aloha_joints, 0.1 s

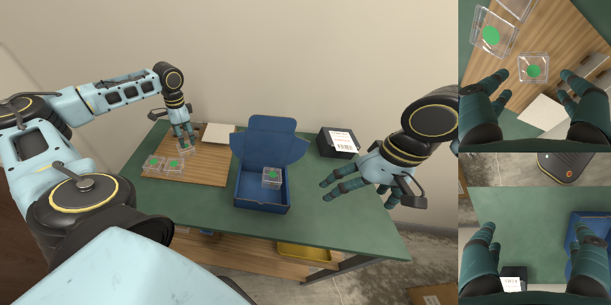R joints 96 25 -84 95 96 -99 -50, 458 -53 166, 0 0 -100, -51 86 0, 112, tips 19 -66 131, 19 66 131, -19 66 131, -19 -66 131. L joints 68 96 -67 105 92 -90 -104, 380 486 100, 0 0 -100, 40 91 0, 74, tips 19 45 131, 19 -45 131, -19 -45 131, -19 45 131. Torso joints 670. Base. Head 39 47. Camera 115 52 520, 53 43 -73, 63 -78 0
[1.191, 1.669, -1.175, 1.839, 1.613, -1.574, -1.810, 0.67, 0.019, 0.045, 0.131, 0.019, -0.045, 0.131, -0.019, -0.045, 0.131, -0.019, 0.045, 0.131, 1.677, 0.440, -1.458, 1.655, 1.680, -1.721, -0.879, 1.00, 0.019, -0.066, 0.131, 0.019, 0.066, 0.131, -0.019, 0.066, 0.131, -0.019, -0.066, 0.131, 0.670, 0.000, 0.000, 0.000, 0.681, 0.815]

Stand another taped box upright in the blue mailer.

[1.176, 1.669, -1.191, 1.843, 1.606, -1.544, -1.807, 0.67, 0.019, 0.046, 0.131, 0.019, -0.046, 0.131, -0.019, -0.046, 0.131, -0.019, 0.046, 0.131, 1.677, 0.440, -1.458, 1.655, 1.680, -1.721, -0.879, 1.00, 0.019, -0.066, 0.131, 0.019, 0.066, 0.131, -0.019, 0.066, 0.131, -0.019, -0.066, 0.131, 0.670, 0.000, 0.000, 0.000, 0.681, 0.815]
